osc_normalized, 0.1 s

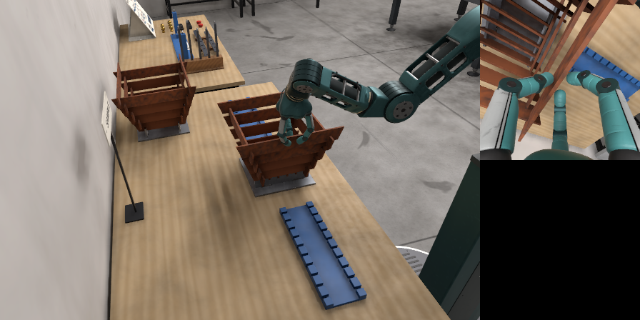R 210 472 240, 1 -1 -100, -100 1 -1, 22, tips 0 -20 152, 17 10 152, -16 10 152. Base. Camera -595 817 851, 77 -17 -62, -26 -97 -5

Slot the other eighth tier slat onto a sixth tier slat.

[-0.036, 0.008, 0.071, 0.025, -0.011, 0.021, 0.69, 0.000, 0.000, 0.000, 0.000, 0.000, 0.000, 0.000, 0.000, 0.000, 0.000, 0.000, 0.000]
